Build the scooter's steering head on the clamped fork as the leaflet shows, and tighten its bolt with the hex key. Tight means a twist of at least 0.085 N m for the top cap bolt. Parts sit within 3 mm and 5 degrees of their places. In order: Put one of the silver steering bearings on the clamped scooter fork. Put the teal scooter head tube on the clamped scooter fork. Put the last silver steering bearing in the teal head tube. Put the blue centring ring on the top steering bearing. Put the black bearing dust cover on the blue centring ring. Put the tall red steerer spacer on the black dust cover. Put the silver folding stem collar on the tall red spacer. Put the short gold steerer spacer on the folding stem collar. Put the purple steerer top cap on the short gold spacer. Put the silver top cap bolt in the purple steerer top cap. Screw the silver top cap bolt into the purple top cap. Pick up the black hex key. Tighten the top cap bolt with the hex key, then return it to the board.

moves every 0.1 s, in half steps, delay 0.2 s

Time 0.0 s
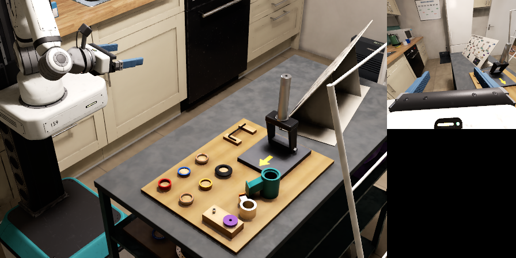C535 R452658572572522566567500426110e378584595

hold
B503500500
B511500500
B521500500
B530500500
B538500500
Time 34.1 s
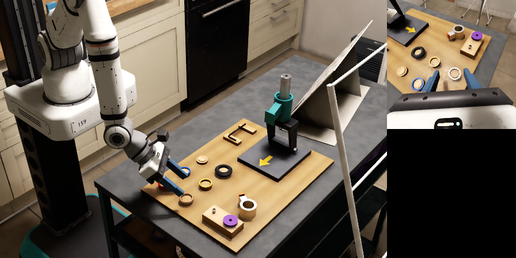C535 R490725504569572491487500401060e437592528

R504504499
R507510495
R512520492
R514526491
R514530493
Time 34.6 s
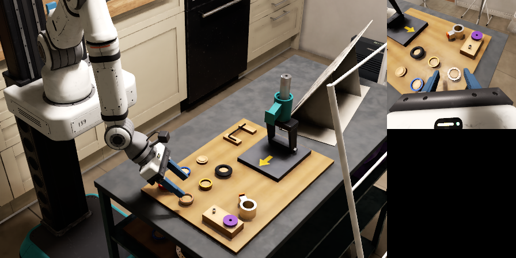C535 R491726503569572491487500401060e438593528

R509528494
R505520497
R502510498
R500504500
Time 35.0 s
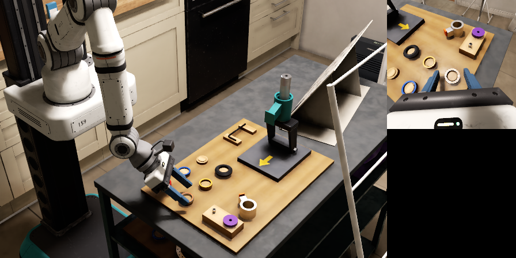C535 R493732501569572491487500401060e441599524

hold
hold
R500500502500502500460
R500500502500502500460
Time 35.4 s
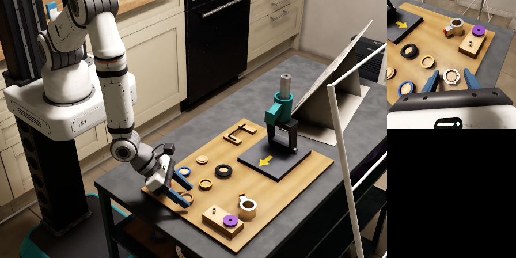C535 R494733501569572491487500401060e442600523

R500498500500500500460
R500498498500500500460
R500500500500500500460
R500500502500500500490
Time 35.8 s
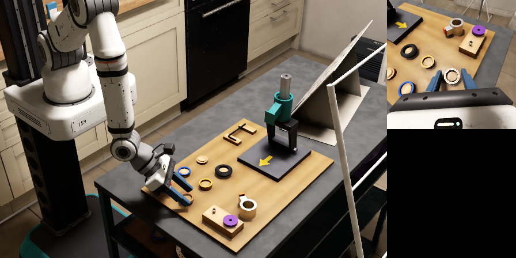C535 R494733501569572490486500401043e442600524

R500500500500500500490
R500500500500500500490
hold
hold
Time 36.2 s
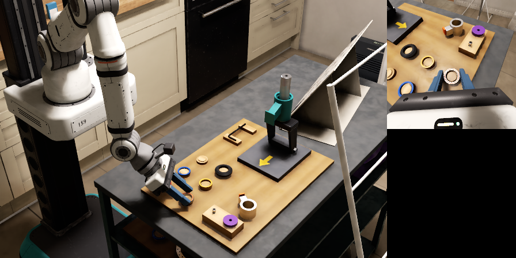C535 R494733501569572490486500401039e442600524

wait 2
R500492500
R502482502
R509466508500496500500
R519452516500494498500
R536438526500492498500
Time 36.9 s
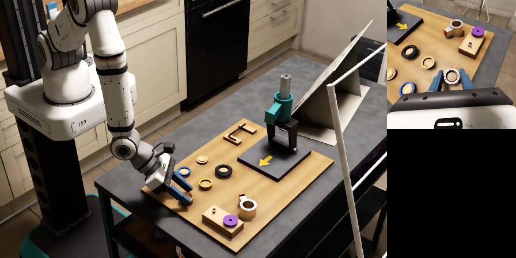C535 R494732501569572490486500401039e442598525

R550430537500488500500
R560426545500486500500
R564428548500486500500
R568428549500484500500
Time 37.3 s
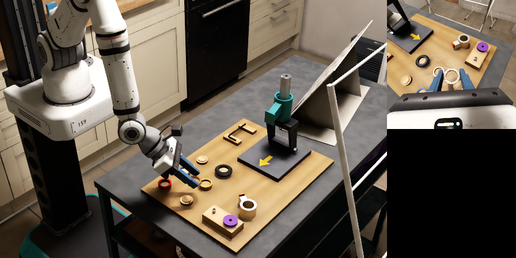C535 R501719507569572495492500400039e441589534

R568426549500484500500
R565426550502484500500
R565428550502484500500
R568428549500486500500
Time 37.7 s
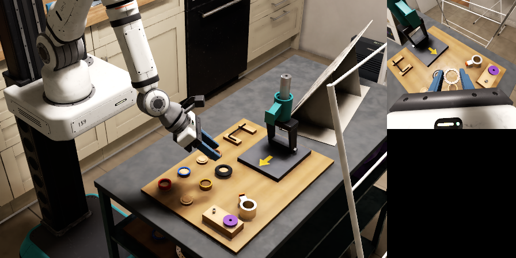C535 R513706516569572501502500400039e441581548

R568428549500486498500
R565426550500484498500
R565426550500484500500
R567430551500486500500
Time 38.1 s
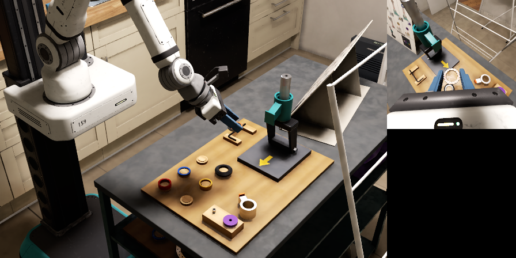C535 R530688528569572510514500401039e440576558

R569432551500486500500
R571436551500486500500
R573442552500486498500
R571452553502486498500
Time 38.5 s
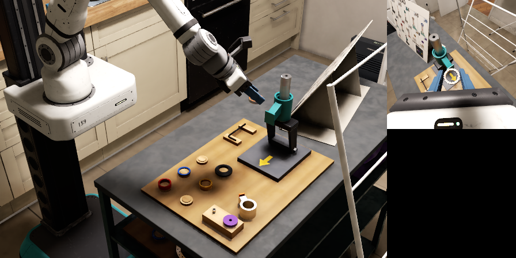C535 R544673538567572517525500403039e441574565

R566462548502486500500
R553478538500490500500
R537494528500494498500
R520502514
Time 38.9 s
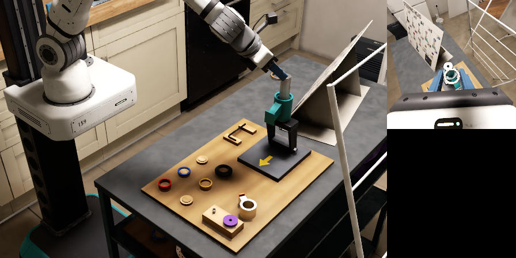C535 R559663549565572525535501406039e447576568

R505508505500498500500
hold
hold
hold
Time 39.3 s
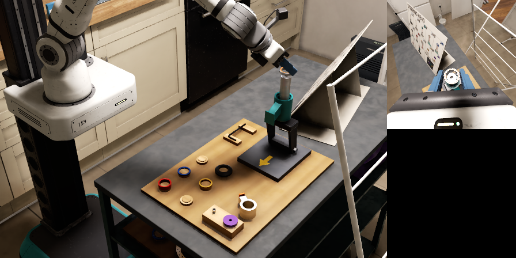C535 R564663553564572527538500407039e450578569

R500502500
R500508500
R500516502
R500524502
R500536502
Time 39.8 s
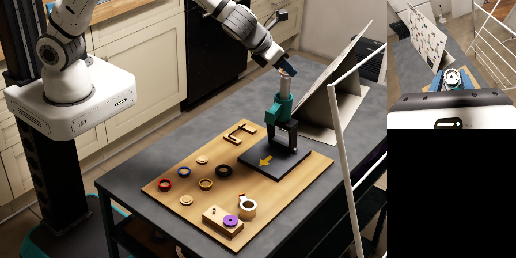C535 R564664553564572527538501408039e451578569

R500548500
R500556500
R500556500
R500550502
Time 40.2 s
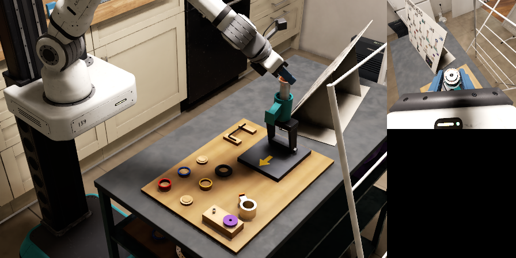C535 R564671553564572527538501408039e453580568

R500538500
R500522502
R500510500
hold
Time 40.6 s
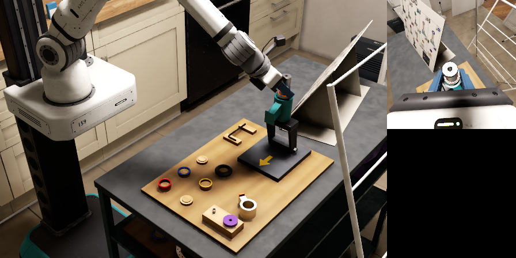C535 R564682553564572527538500408039e458584566

R500506500
hold
hold
R500500500500500500500
hold
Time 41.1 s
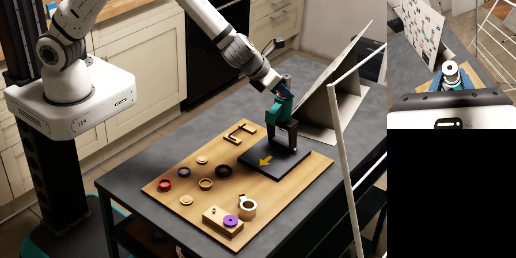C535 R564682553564572527538500408039e458584566

hold
hold
R500500500500500500515
hold
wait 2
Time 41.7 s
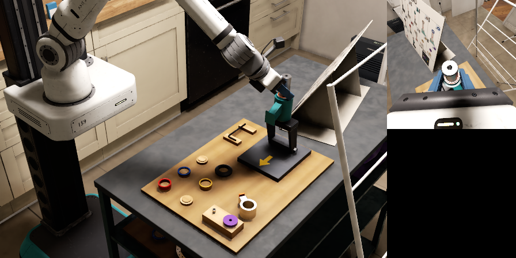C535 R564682553565572527538500408039e458584566

hold
hold
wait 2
R494496499
R485490495
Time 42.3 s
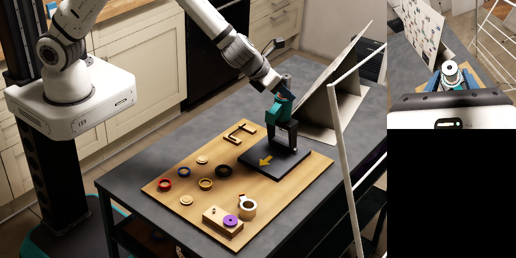C535 R564683553565572527538500408054e458584566

R471484490
R458484485500500502503
R443498480500502502500
R431516478
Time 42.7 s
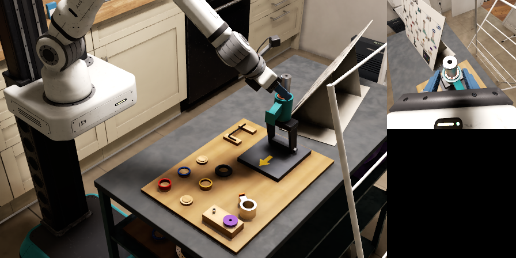C535 R560680552565572527538500408054e455582566

R423536476500502502500
R419550475500502502500
R417558475500504502500
R417560477500504502500
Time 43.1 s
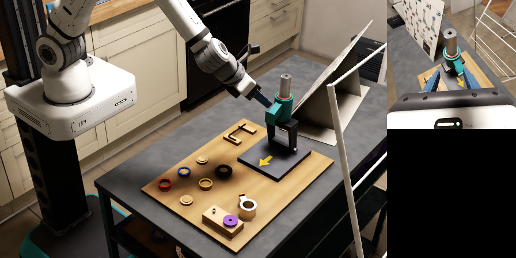C535 R545685547564572525537500407057e449578564

R417560477
R417560475500502502500
R417558475499504504500
R417558477
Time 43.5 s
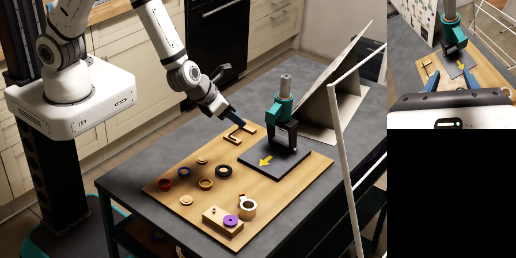C535 R527698542564573524534500406057e446578559

R417558477500502502500
R417560475500504502500
R419560475499504504500
R421558478
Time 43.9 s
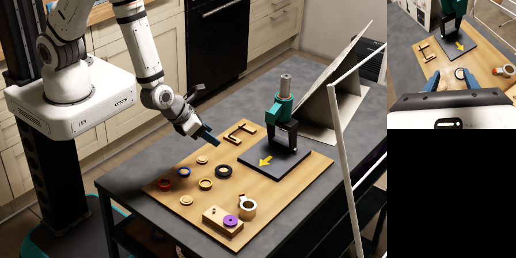C535 R510710536564574522532500405057e444581550

R427552479500502502500
R437544481500504502500
R455532489
R473520492
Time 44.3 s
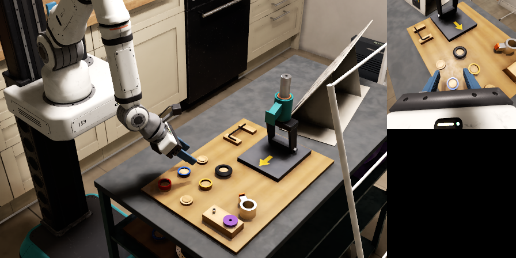C535 R493722532563575520530501405057e442587538

R486510497
hold
hold
hold
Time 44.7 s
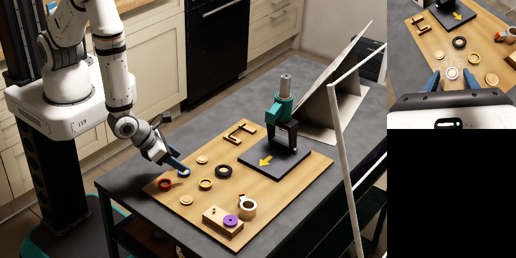C535 R488726530563575520529501404057e441590533

R504504501
R508510502
R512520502498500500500
R514526503
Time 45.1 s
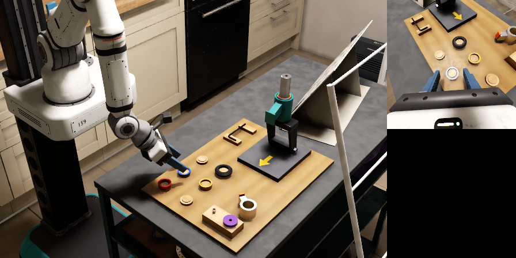C535 R489727530562576520529501404057e441591533

R512526502
R510524502
R506518501
R502512500
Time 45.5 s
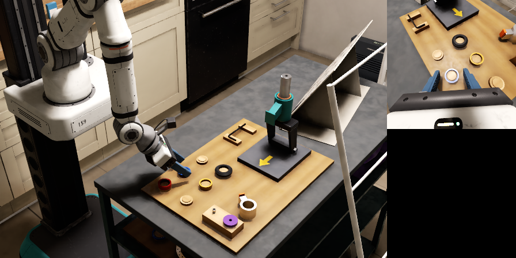C535 R491732531563576519529500404057e445595531

R500504500
hold
hold
R500500500500500500460
R500500500500500500460
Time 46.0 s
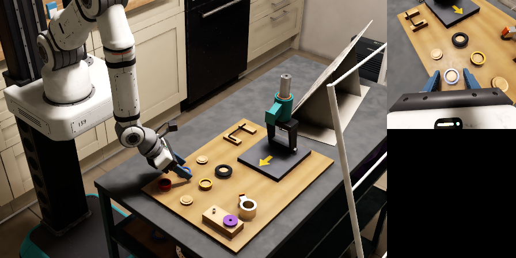C535 R492734531563576519529500404057e447597530

R500500500500500500460
R500500500500500500460
R498500500500500500460
hold
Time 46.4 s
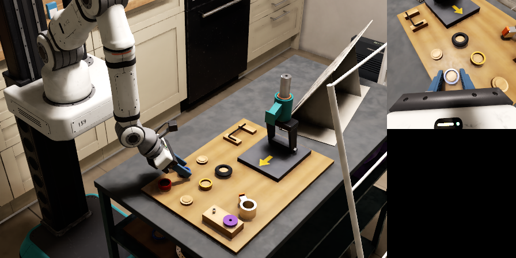C535 R492734531563576519529500404038e447598530

hold
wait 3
R502492500
R504480501
R511464504
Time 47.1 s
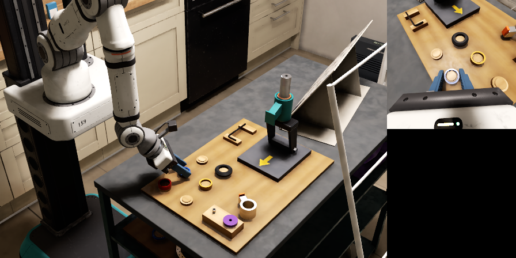C535 R492734531563576519529500404037e447598529

R523448509500498500500
R540432514
R555422520500498500500
R565420522500496500500
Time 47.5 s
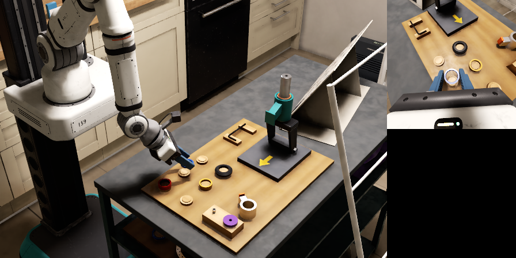C535 R495725532562576519530500405037e445592535

R571418523
R573416521
R575416522500496500500
R575418524
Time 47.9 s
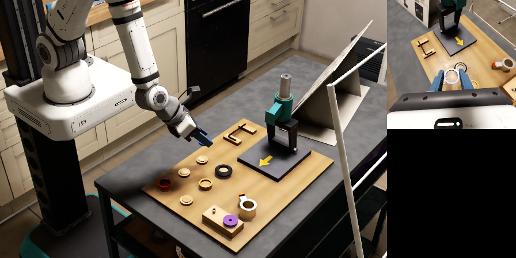C535 R510708537562576520532500405037e443581550

R575420524
R577422524500498498500
R581424525500496498500
R585428526
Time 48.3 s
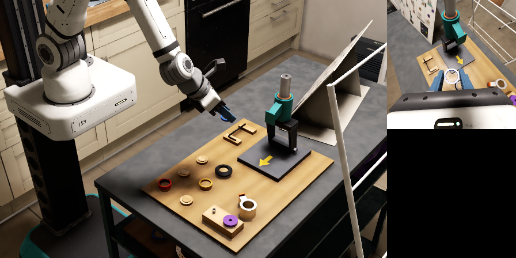C535 R526691542561576522533500406037e440575561

R587430526502498500500
R587432526500498500500
R585434526500498500500
R581440525500498498500
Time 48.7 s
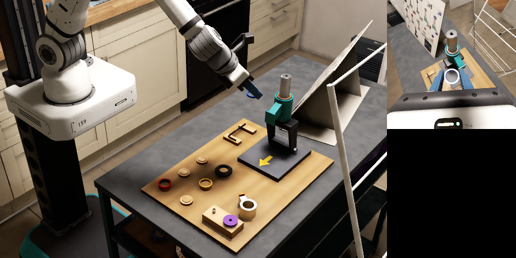C535 R544675547561576523536500407037e442574567

R575448524500498498500
R558466518
R540484512500498500500
R521498506
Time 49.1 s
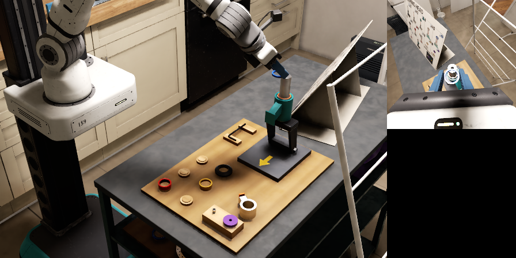C535 R560663552561576524537500407037e447576569

R508506502
R502506500
hold
hold
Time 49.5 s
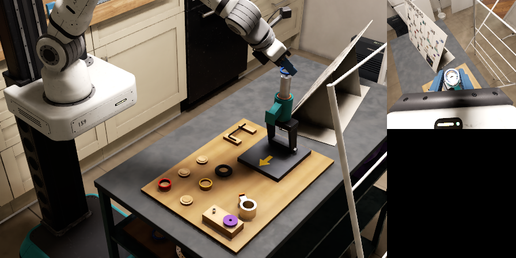C535 R565663553560576525538500408037e451578569

hold
R498502500
R498506500
R498514500
R500522500
R500534500
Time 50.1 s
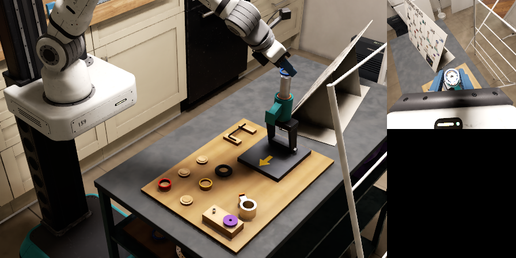C535 R564664553561576525538500408037e451578569

R500546500
R498552500
R498552500
R500546502
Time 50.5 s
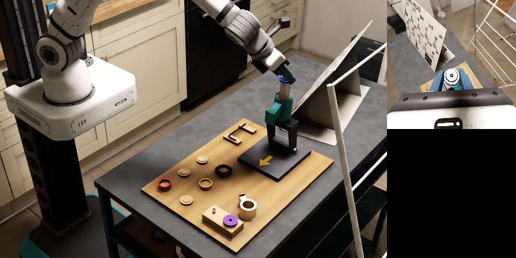C535 R564671553560576525538500408037e454580568

R500536500
R500522500
R500510500
hold
